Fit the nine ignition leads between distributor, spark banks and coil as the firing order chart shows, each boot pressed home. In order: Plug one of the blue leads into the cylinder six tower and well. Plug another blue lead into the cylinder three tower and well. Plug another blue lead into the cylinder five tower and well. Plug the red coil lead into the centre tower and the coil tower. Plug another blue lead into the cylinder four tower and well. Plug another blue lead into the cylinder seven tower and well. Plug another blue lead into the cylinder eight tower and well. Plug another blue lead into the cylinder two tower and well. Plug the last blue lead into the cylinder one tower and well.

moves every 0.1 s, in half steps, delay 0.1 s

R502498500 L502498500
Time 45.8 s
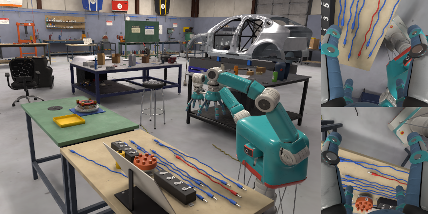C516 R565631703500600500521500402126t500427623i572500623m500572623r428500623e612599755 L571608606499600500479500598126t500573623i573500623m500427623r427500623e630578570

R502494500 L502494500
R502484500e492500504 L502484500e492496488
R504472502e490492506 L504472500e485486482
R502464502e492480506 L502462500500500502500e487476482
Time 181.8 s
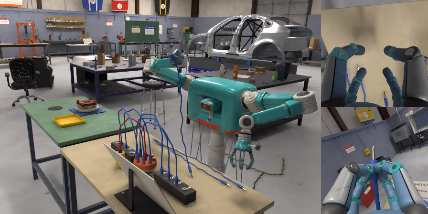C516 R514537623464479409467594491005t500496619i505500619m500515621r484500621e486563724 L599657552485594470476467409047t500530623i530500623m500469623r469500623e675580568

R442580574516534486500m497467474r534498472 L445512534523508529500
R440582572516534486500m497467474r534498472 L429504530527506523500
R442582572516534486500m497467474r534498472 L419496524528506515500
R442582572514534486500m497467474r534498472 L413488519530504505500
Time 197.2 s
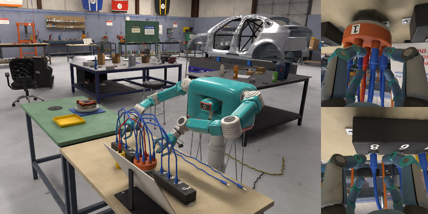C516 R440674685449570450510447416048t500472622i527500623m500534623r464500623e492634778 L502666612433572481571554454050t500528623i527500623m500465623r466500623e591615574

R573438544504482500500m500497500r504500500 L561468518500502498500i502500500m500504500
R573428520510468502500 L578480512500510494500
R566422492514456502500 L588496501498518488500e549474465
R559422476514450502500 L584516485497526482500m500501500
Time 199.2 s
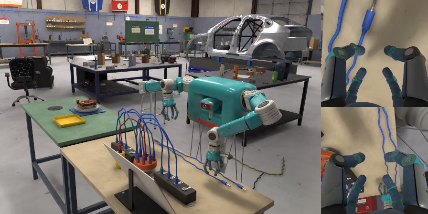C516 R521638667512599487590484460047t500470623i531500623m500531623r469500623e476601736 L576683584506600498521497402047t500530623i530500623m500469623r470500623e627590557

R539598535537490523500 L559484458479518469500e496480502
R500592560533482529500e507502472 L567478476477520477500e504476502
R470580579529474533500e498486500 L578470494476526485500
R455570587525472533500e494474512 L578468512476528493500
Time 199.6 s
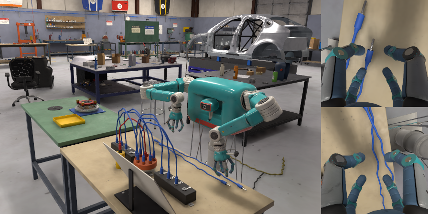C516 R525659676493599512594511468047t500470623i531500623m500531623r469500623e480606722 L590679576524595480504479402047t500530623i530500623m500469623r470500623e628586558

R453568585525472531500e494484512 L573476524478528499500
R456560571523474525500 L553492518484524496500
R466556553523476517500e502508496 L534512509488520492500
R475552533522476511500e507504478 L520528499492518486500
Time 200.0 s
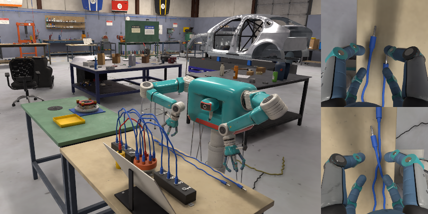C516 R515673693469592526594534491047t500470623i531500623m500531623r469500623e479603724 L604676579521590462485465408047t500530623i530500623m500469623r470500623e633583558

R483548519522478505500e511510472 L512536494492516484500
R490540512520482501500 L508532492494514486500
R494532508514486502500 L506524496496510488500
R498516504508492502500 L502512498498506494500
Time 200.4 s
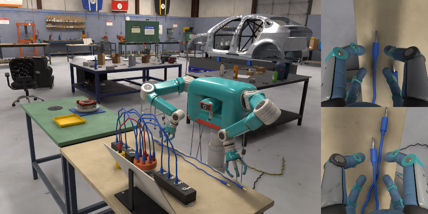C516 R511683697461586534592538511047t500470623i531500623m500531623r469500623e480605720 L606683578526585455471462412047t500530623i530500623m500469623r470500623e626589557

R500504502
L502498500
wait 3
R502498500
hold
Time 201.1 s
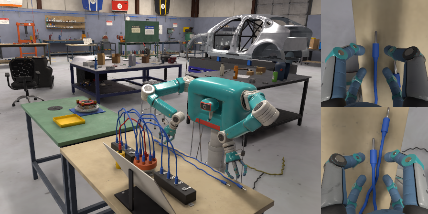C516 R511685697460585535592538514047t500470623i531500623m500531623r469500623e481607719 L606684577526585454469462413047t500530623i530500623m500469623r470500623e624591558

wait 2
R484504512t500505500i496500500m500495500r504500500 L502502498t500495500i496500500m500505500r505500500
R467512525 L504506494
R455516533t500505500i496500500m500495500r504500500 L506508492500502500500t500495500i496500500m500505500r505500500
R453516535t500503500i496500500m500496500r504500500 L506510490t500499500i498500500m500502500r501500500
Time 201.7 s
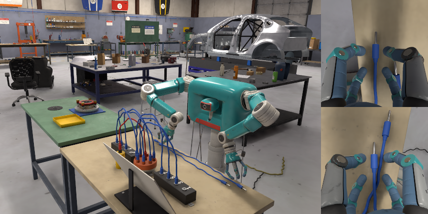C516 R506687701460585535592538514039t500474623i528500623m500527623r472500623e479606725 L607685576526585454469462413040t500526623i527500623m500473623r473500623e625591557

R457516531t500503499i496500499m500496499r503500499 L506512488t500494498i492500498m500509497r509500497
R465516525500498500500t500509497i487500496m500487495r512500496 L506512488500502500500t500499500i498500500m500502500r502500500
R478518517t500502499i498500499m500497499r502500499 L506512490t500495498i494500498m500507498r508500497
R490520510t500506498i492500497m500491497r508500497 L508510492t500501501i501500501m500498501r498500501
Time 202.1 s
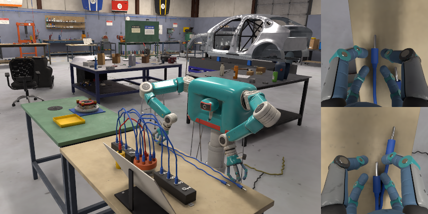C516 R498691707460585535591538515026t500480622i520500621m500519621r479500621e477606733 L608688574526585454467463413031t500523622i523500622m500478622r478500622e626593557

R498518504t500495502i505500503m500506503r496500503 L506510492t500501501m500498501
R502516502i504500502r497500502 L504508494
R510508500 L502508496500502500500
R518502495m500505501r498500501 L502508498
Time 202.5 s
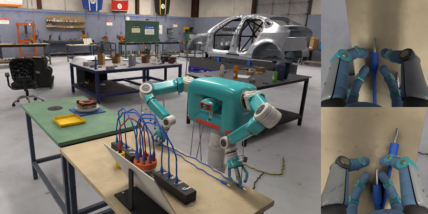C516 R497695708459585535591538515028t500478623i521500622m500520622r478500622e477608733 L608691572526585454467463413033t500523623i523500623m500477623r477500623e627594557

R524500489m500506501 L502508500
R526500483m500507501r498500501 L502508500
R527500481m500508502r497500501 L502506498
R527500479m500508502 L502506498
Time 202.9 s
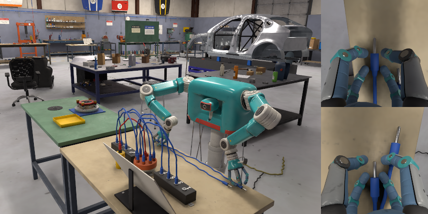C516 R501695705459584535591538515030t500476623i524500623m500520622r478500623e479611728 L609693572525585454466463414034t500524623i523500623m500477623r477500623e627595557

R523502481m500508502 L502506500
R520504487m500509502r496500501 L502506500
R514504492m500509503 L502504500
R508504496 L502504500m500498501r498500501
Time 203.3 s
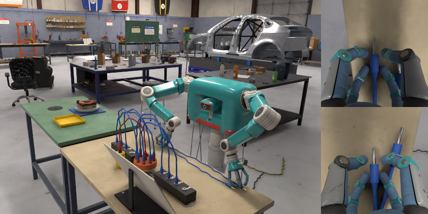C516 R505695702459584535591538515031t500476623i524500623m500521622r478500622e480612725 L609694571525585453466463414033t500524623i523500623m500478622r478500622e627596557

Rm500510503r495500502
Rm500511503r494500502 Lm500497502r497500502
Rt500505500i497500500m500502502r500500502 Lt500495499i496500500m500501501r501500501
Ri496500500m500498501r502500501 Lt500494500m500503501r502500501
Rt500505500i496500500m500497501r503500501 Li496500500m500503501r503500501
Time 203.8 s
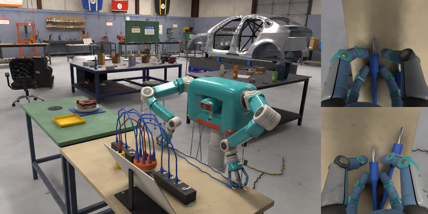C516 R506695702460585535591538515030t500477623i523500623m500521623r478500622e480612724 L609694572525585453466463414031t500523623i523500623m500479622r479500622e626596557

Rt500505499i496500500m500496500r504500500 Lt500496500i495500500m500501501r500500501
Rt500505500i496500500m500501500r499500500 Lt500495500m500497501r498500501
Rt500505500i496500500r498500500 Lt500495500i495500500
Rt500504500i495500500 Lt500495500i495500500
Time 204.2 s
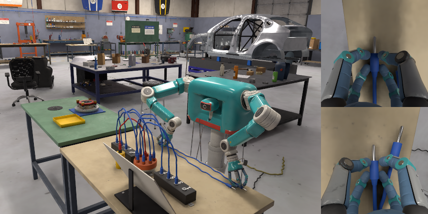C516 R506695701460585535592537515020t500484623i518500623m500518623r481500623e480613724 L609695572525585454466463414021t500515623i517500623m500481623r481500623e626596557

Rt500505500i495500500 Lt500495500i495500500
Rt500501500i495500500 Lt500495500i495500500
Ri495500500 Lt500500499i495500500
Rt500499500i495500500 Lt500494496i491500495m500508497r508500497
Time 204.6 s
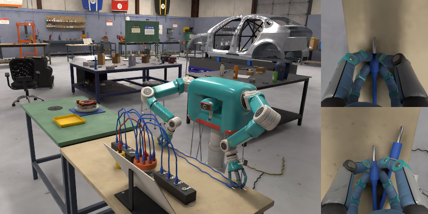C516 R506695701460585535592537515017t500487624i514500623m500518622r480500622e480613724 L609695572525585453466463414017t500512624i514500624m500481622r481500622e626596557

Ri495500500
Rt500507496i491500495m500493497r507500497
Rt500518489i476500483m500478487r523500487 Lm500506498r506500498
R500502500t500516491i479500486m500481490r520500490 L500498500t500494497i490500495m500507497r508500497
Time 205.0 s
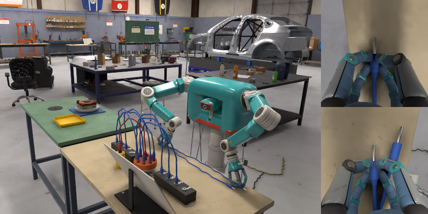C516 R506695702460585535592537515017t500487623i512500624m500518622r480500622e480613724 L609695571525585453466462414015t500511622i513500623m500482622r482500622e626596557

R502490498i479500486m500481490 L500488502t500493497i488500494m500509496r509500496
R504478494t500514492i478500485m500481489r519500489 L498476504t500492496i488500494m500510495r510500495
R508464494498502500500i480500486m500480489r521500489 L496464510500498500500m500513494r512500494
R508454494498506498500t500512492i481500486m500479487r522500487 L492454512500494502500t500494497i491500495r513500494
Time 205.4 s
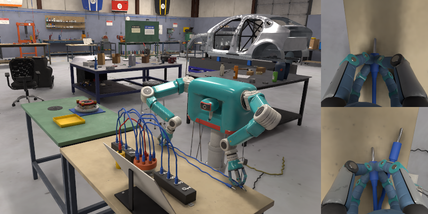C516 R506693701460585535591538515009t500493620i506500621m500515621r482500622e480611724 L609693572525585454466463414011t500507621i508500621m500482622r482500622e627595557

R498442496498516494500i480500486m500478487r523500487 L478442515504486502500t500493496i490500493m500514493r514500493
R480434501496524490500t500513492i479500485m500477486r524500486 L462434515508478504500i489500493m500515493r515500493
R454432511492534484500t500514491i478500484m500476485r525500485 L442434514516468504500t500492495i488500492m500516492r516500492
R435434520489540480500t500514490i478500482m500475483r527500483 L428436512522462505500i487500492m500517491r517500491
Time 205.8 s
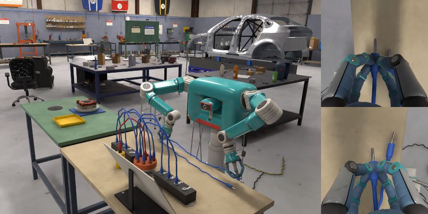C516 R505682700467587537594534504008t500494620i506500620m500515621r482500622e478604728 L604681575528587459475465410010t500506621i507500620m500483622r483500622e628587557

R425434524487542476500m500476484 L418436510524462509500t500491494i486500491m500518490r518500490
R421430520483540476500 L418432510524462513500t500490494i485500490m500519489r519500489
R420422514479536479500 L414426511525466517500t500490493i484500489m500520488r520500488
R424414506475530483500 L412418513523472521500t500489493i483500488m500521487r521500488
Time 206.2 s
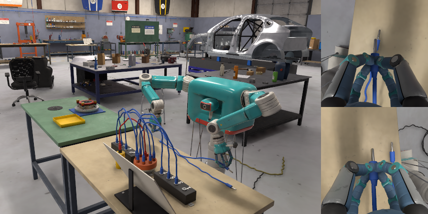C516 R490668704493594534595517473007t500494620i505500620m500515621r482500622e476591751 L587668578531594482504480402009t500506620i507500620m500483622r483500622e627580559

R428412496470522487500 L414412513519478527500t500489492i482500487m500522486r522500487e500464510
R434410490468514493500i478500483 L418410512515484532500t500488492i481500487m500523486r523500487
R439408484464508497500e519466543 L420408514511490536500t500487491i480500486m500524485r524500485
R443406478462504499500e519468537 L422408514509494538500i479500485m500525484r525500485
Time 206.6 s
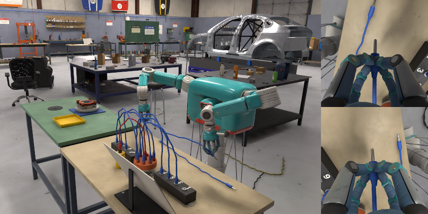C516 R475650704508599514589499455007t500494620i505500620m500515621r482500622e480582767 L568650581514599501523497403008t500505620i506500620m500484622r484500621e627572561

R445406474462502501500e517472530 L422406512509494538500t500486490i479500484r525500484
R445408474462504501500e513482522 L422408514509494538500
R449418468462506501500 L417416523507492540500
R455434459460510501500 L409430531507486540500
